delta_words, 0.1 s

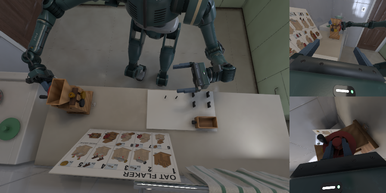R -471 627 206, 54 21 -81, 1 97 26, 27. L 133 548 245, -100 7 -7, -6 10 99, 110. Base. Camera 739, -2 96 29, 100 2 0

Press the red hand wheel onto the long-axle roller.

R left 3 up 1 tipaway 0 close 9 L right 0 B500500500
